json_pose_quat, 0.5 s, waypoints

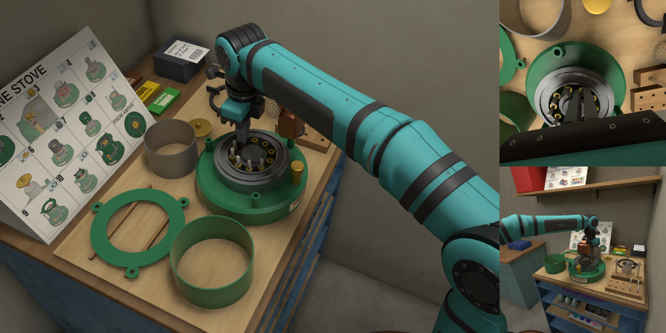R 520 -433 133, 1 0 -100, -25 -97 0, 6. Camera 366 248 827, 13 -64 -75, -98 -20 0
{"arm": {"position": [0.520, -0.433, 0.133], "rotation": [0.001, 0.992, -0.128, 0.003], "gripper": 0.006}}

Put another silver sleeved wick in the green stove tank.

{"arm": {"position": [0.519, -0.433, 0.139], "rotation": [0.000, 0.992, -0.128, 0.002], "gripper": 0.017}}
